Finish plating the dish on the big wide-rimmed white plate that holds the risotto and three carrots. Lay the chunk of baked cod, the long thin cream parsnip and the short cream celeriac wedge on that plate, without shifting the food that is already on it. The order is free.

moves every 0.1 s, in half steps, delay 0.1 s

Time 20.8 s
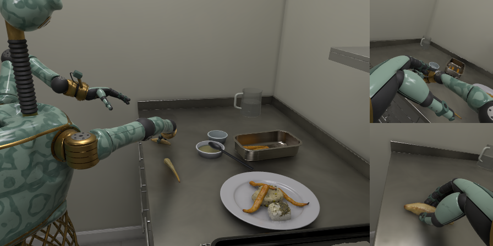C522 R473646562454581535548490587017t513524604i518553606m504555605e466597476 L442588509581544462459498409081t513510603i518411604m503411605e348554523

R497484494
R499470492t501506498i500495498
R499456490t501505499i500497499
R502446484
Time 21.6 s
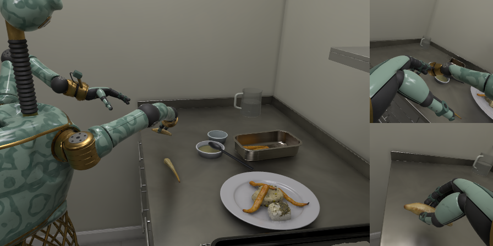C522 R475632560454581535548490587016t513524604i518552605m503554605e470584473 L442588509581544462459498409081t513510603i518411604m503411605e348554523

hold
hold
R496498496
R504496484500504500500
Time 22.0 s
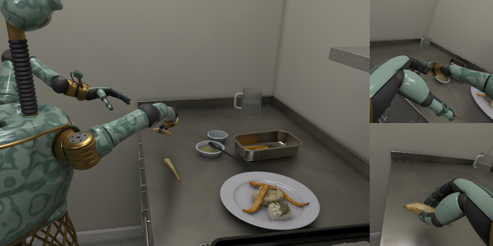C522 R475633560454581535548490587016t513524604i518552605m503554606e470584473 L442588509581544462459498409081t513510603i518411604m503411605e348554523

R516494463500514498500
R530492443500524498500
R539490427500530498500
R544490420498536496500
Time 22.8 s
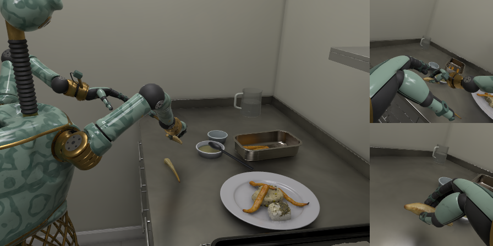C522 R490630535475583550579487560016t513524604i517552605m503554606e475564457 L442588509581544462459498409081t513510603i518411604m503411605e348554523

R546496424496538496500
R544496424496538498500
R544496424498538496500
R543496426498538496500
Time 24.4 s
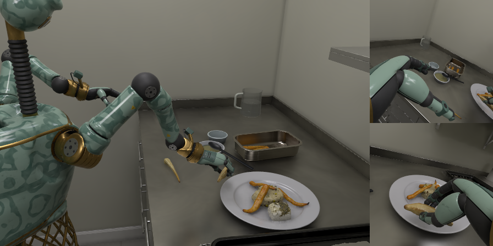C522 R533630470541583537585479453016t513525604i518551605m503554605e473553444 L442588509581545462459498409081t513510603i518411604m503411605e348554523

R543522430498518498500
R536528437500508498500
R525534452
R515532471t500506499
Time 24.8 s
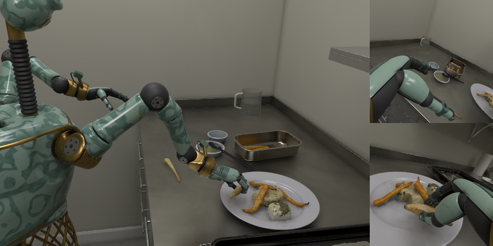C522 R542636455546583532579478443016t513525604i518551605m503554605e479559439 L442588509581545462459498409081t513510603i518411604m503411605e348554523

R505526486t499505499i500497499
R498516496t500502499i500498499m500499499
R496506500t500501500i500501500m500501500
Rt501499500i500502500m500502500
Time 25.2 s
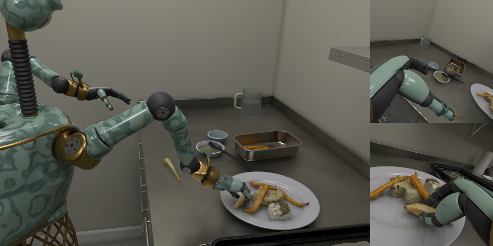C522 R544641452547583531579477443017t513523604i518551605m503554605e483564437 L442588509581545462459498409081t513510603i518411604m503411605e348554523

Rt501498500i500503500m500503500
Rt500496500i500504500m500504500
Rt500495500i500508500m500506500
hold
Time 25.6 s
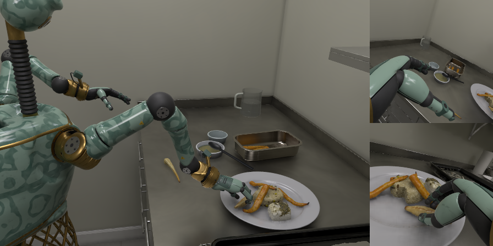C522 R544642452547583531579477443023t513521604i518555605m503557605e483564437 L442588509581545462459498409081t513510603i518411604m503411605e348554523

hold
hold
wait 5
R494498501
hold
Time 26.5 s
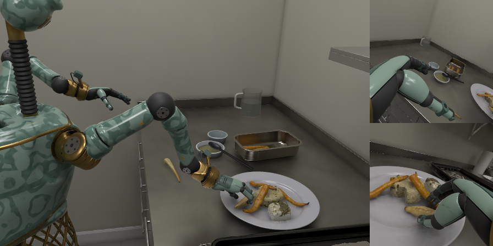C522 R544642452547583531579477443030t513518604i518561605m503561605e483564437 L442588509581545462459498409081t513510603i518411604m503411605e348554523

hold
hold
R496482502i500499500m500499500
R489466505
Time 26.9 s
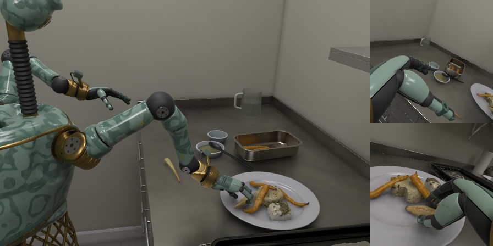C522 R544641453547583531579477443030t513518604i518561605m503561605e483564437 L442588509581545462459498409081t513510603i518411604m503411605e348554523

R474456520500492500500
R458454534500484502500t500498500i500502500m500502500
R450462541500476504500
R445474547500468504500
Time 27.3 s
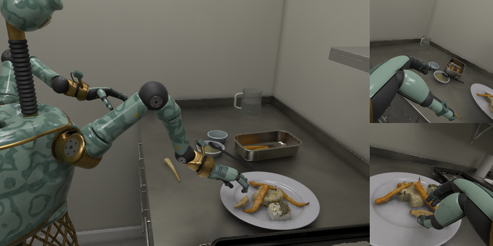C522 R539633457544583534582478448030t513518604i518560605m503561605e477556438 L442588509581545462459498409081t513510603i518411604m503411605e348554523

R445482549500466504500
R445488549500466504500i500501500
R445492551500464504500
R443494551500464504500
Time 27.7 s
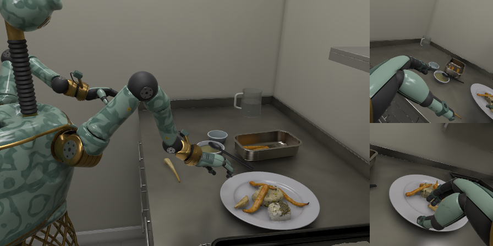C522 R527629468532584543593480469034t513516604i518562605m503563605e473550435 L442588509581545462459498409081t513510603i518411604m503411605e348554523

R443496553502464504500
R443498553501466506500
R443500551499466506500
R443502551500464504500
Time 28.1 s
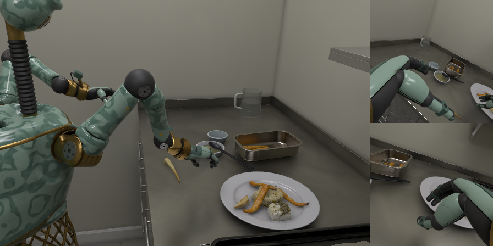C522 R514628480517585549599483495034t513516604i518563605m503563605e471549434 L442588509581545462459498409081t513510603i518411604m503411605e348554523

R443502553502464504500
R445504553501464506500
R445506553501464506500
R445508553502466504500
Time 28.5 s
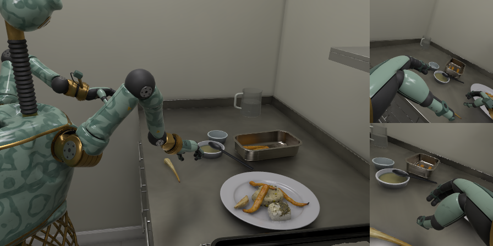C522 R502629492500586552597487522034t513516604i518563605m503563605e471550435 L442588509581545462459498409081t513510603i518411604m503411605e348554523

R447510553500468504500
R451512549500470504500
R460512540502478502500
R469510529502486502500
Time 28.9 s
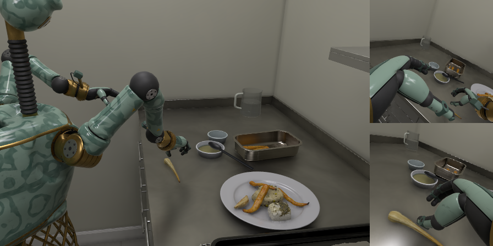C522 R490631504485586549589490545034t513516604i518563605m503563605e473552440 L442588509581545462459498409081t513510603i518411604m503411605e348554523

R483506514
hold
hold
hold
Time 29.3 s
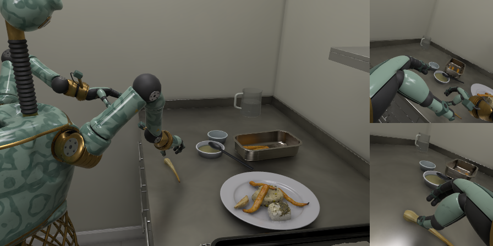C522 R486633508481585549586491550034t513516604i518563605m503563605e474554443 L442588509581545462459498409081t513510603i518411604m503411605e348554523

hold
hold
R500500500
hold
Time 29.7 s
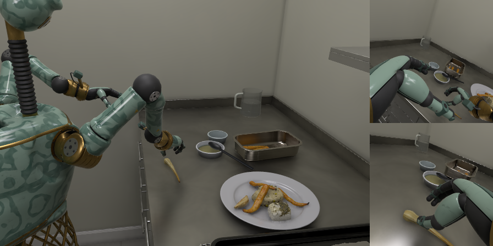C522 R486633508481585549586491550034t513516604i518563605m503563605e474554443 L442588509581545462459498409081t513510603i518411604m503411605e348554523

R498500498
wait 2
R493518511500496500500t500497500i500502500m500502500
R486538525500492500500
R485548529500494500500t500498500
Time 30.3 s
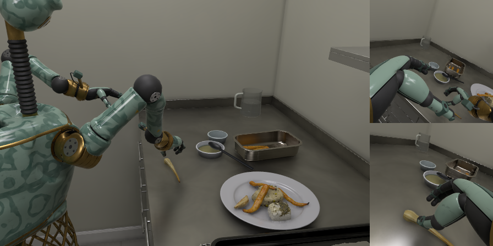C522 R486634509480585549585490551035t513516604i518563605m503563605e475556444 L442588509581545462459498409081t513510603i518411604m503411605e348554523

R485548527500496500500
R486538519
R491526509
R494514501
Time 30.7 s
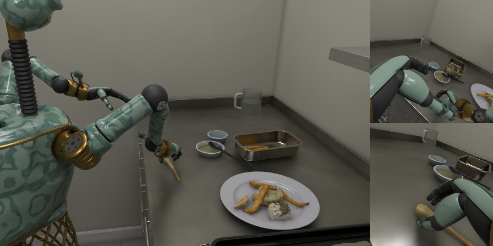C522 R484644515479585548584491554038t513514604i518565605m503565605e478564453 L442588509581545462459498409081t513510603i518411604m503411605e348554523

R496504498
hold
Rt500505500i500496500m500495500
Rt500512500i500488500m500488500
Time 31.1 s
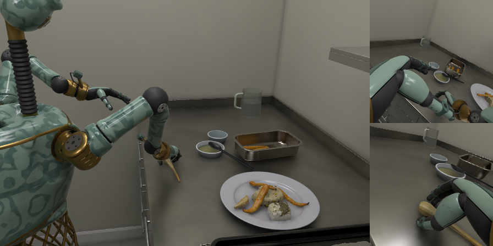C522 R483646516479585548584491554038t513514604i518565605m503565605e478566454 L442588509581545462459498409081t513510603i518411604m503411605e348554523

Rt500512500i500488500m500487500
Rt500511500i500488500m500488500
Rt500504500i500494500m500494500
Rt500501499i500498499m500499499
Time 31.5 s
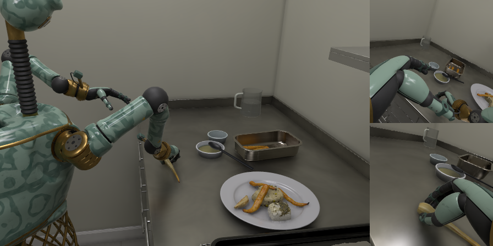C522 R483646516479585548584491554018t513523605i518554606m503554606e478565454 L442588509581545462459498409081t513510603i518411604m503411605e348554523

R498502498500498500500t500506498i499497498m500498498
Rt501509497i499496498
R498500500t501510498i499495499m500496499
R498492498
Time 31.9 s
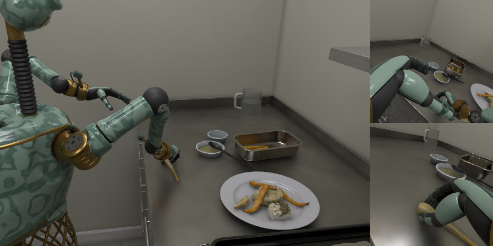C522 R483646516478585548583490555017t513523604i518553605m503553605e478566454 L442588509581545462459498409081t513510603i518411604m503411605e348554523

R498484498t500508498i500494499
R498470498t500507498i500495498
R500458496t500505499i500496499m501497499
R507448493
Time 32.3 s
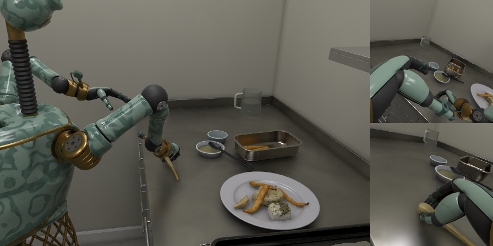C522 R483643516478585548583491555016t513524604i518553606m503553606e477563452 L442588509581545462459498409081t513510603i518411604m503411605e348554523

R511446491t500506498
R507464493m500498499
hold
hold
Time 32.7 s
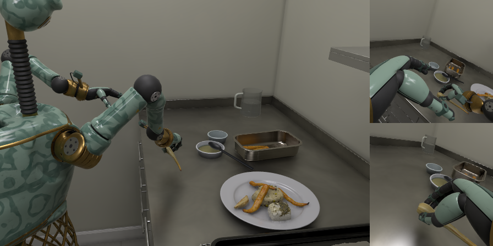C522 R485633514478585548583491555017t513523604i518553606m504553606e474555447 L442588509581544462459498409081t513510603i518411604m503411605e348554523

hold
hold
hold
R515494485500506498500
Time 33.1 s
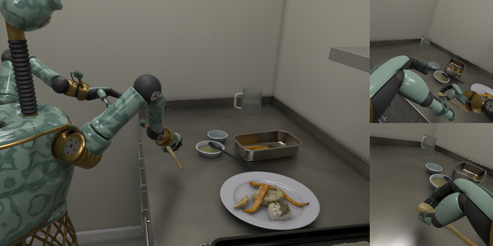C522 R485633515478585548583491555017t513524604i518553606m503553606e474555447 L442588509581545462459498409081t513510603i518411604m503411605e348554523

R537490471498514498500
R556488459498520500500
R571486451498526500500
R578486443496530498500
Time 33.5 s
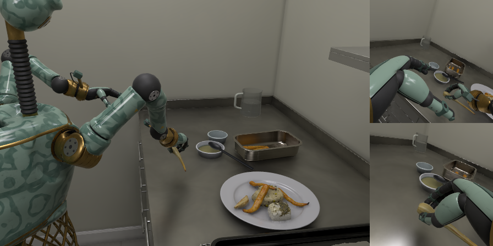C522 R493631509483586549588491547017t513524604i518553606m503553606e474554443 L442588509581544462459498409081t513510603i518411604m503411605e348554523

R580488442496530498500t499507499i500496499m500497499
R582490442496530498500t499508498i500495498
R582494442496530498500
R582498444496532498500t500509498
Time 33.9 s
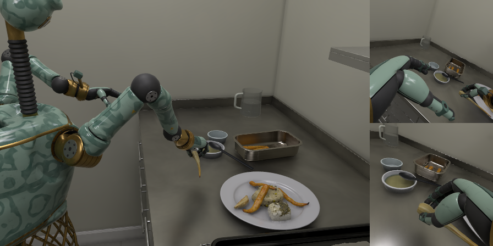C522 R511628497494587549596491527016t512524604i518552605m503553606e474552436 L442588509581545462459498409081t513510603i518411604m503411605e348554523

R582502444496532498500
R580506444496530498500
R578514445496530498500
R569524453496526498500
